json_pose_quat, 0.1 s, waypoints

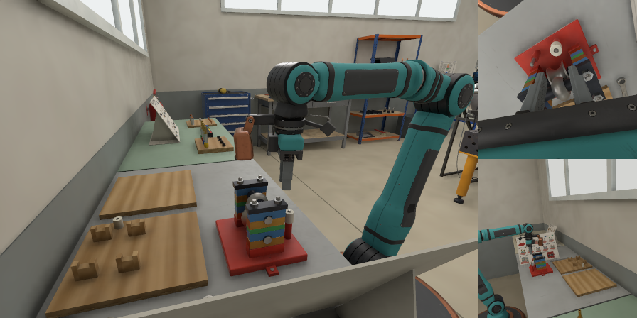R 428 61 1032, 1 0 -100, 29 96 0, 34. Base. Camera 667 551 1282, -23 -91 -34, -97 25 -1
{"arm": {"position": [0.428, 0.061, 1.032], "rotation": [0.005, 0.144, 0.989, 0.000], "gripper": 0.034}, "base": [0.000, 0.000, 0.000]}

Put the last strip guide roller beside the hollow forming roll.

{"arm": {"position": [0.495, 0.034, 1.052], "rotation": [0.002, 0.198, 0.980, 0.001]}}
